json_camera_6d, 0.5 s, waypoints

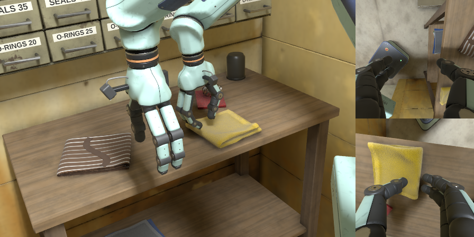R 75 -5 1181, 17 85 50, -82 41 -40, 34, tips 0 -29 177, 15 28 178, -15 28 178. L -49 57 810, 8 89 46, -50 -36 79, 109, tips 0 67 177, 15 -65 179, -15 -65 178. Camera 610, -7 -89 -46
{"right": {"position": [0.075, -0.005, 1.181], "rotation": [0.545, 0.343, -0.765, -0.820, 0.406, -0.403], "gripper": 0.034, "thumb": [0.000, -0.029, 0.177], "index": [0.015, 0.028, 0.178], "middle": [-0.015, 0.028, 0.178]}, "left": {"position": [-0.049, 0.057, 0.810], "rotation": [-0.864, 0.287, -0.413, -0.497, -0.361, 0.789], "gripper": 0.109, "thumb": [0.000, 0.067, 0.177], "index": [0.015, -0.065, 0.179], "middle": [-0.015, -0.065, 0.178]}}

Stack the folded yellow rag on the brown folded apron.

{"right": {"position": [0.077, 0.016, 1.192], "rotation": [0.545, 0.344, -0.764, -0.821, 0.403, -0.404], "gripper": 0.035, "thumb": [0.000, -0.030, 0.177], "index": [0.015, 0.028, 0.178], "middle": [-0.015, 0.028, 0.178]}, "left": {"position": [-0.049, 0.057, 0.809], "rotation": [-0.864, 0.287, -0.413, -0.498, -0.361, 0.789], "gripper": 0.110, "thumb": [0.000, 0.067, 0.177], "index": [0.015, -0.065, 0.179], "middle": [-0.015, -0.065, 0.178]}}
